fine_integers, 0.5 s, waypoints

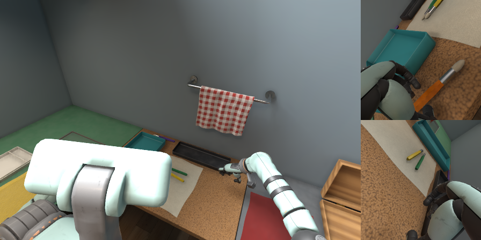R 624 -132 879, 14 -1 -99, 14 99 1, 30, tips 13 10 91, 13 69 91, 5 36 62. L 426 380 806, 0 -1 -100, -97 24 0, 20, tips 14 -16 90, 14 -61 91, 5 -37 62. Base. Camera 11 -152 1559, 76 34 -55, 43 -90 4
62360,-13215,87906,2171,29938,41,2983,1269,1009,9115,1305,6870,9129,539,3634,6223,42572,38012,80584,19294,-24752,70,1997,1389,-1619,9032,1406,-6067,9140,503,-3684,6210,0,0,0

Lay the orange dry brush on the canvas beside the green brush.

62325,-13213,87858,2172,29944,41,2973,1247,992,9118,1302,6885,9132,541,3635,6235,42511,37942,79593,19399,-24731,-46,1068,1386,-2199,9033,1423,-5307,9131,501,-3685,6222,-1,0,0
